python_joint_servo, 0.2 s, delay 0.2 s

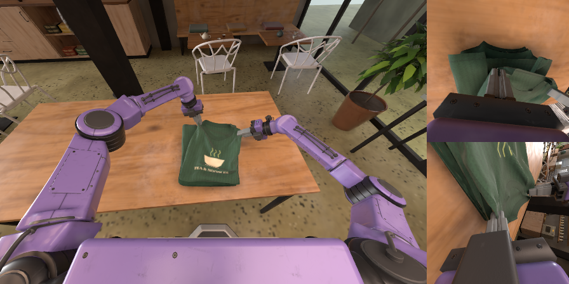R joints 47 50 123 89 -54 -60 -134, 578 -138 107, 23 79 -57, 16 55 82, 4. L joints 94 12 67 48 -36 -82 -129, 649 75 123, 0 -25 -97, -3 -97 25, 4. Torso joints 766. Base. Head 0 54. Camera 123 0 672, 58 0 -81, 0 -100 0
right.servo_j([0.827, 0.872, 2.150, 1.547, -0.950, -1.046, -2.342])
right.gripper.move(0.004)
left.servo_j([1.646, 0.216, 1.177, 0.845, -0.624, -1.438, -2.243])
left.gripper.move(0.004)
torso.move(0.766)
base.move(0.000, 0.000, 0.000)
head.move(-0.001, 0.949)

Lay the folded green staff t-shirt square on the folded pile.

right.servo_j([0.895, 0.760, 2.167, 1.374, -0.868, -1.216, -2.390])
right.gripper.move(0.006)
left.servo_j([1.612, 0.321, 1.249, 0.884, -0.561, -1.390, -2.349])
left.gripper.move(0.006)
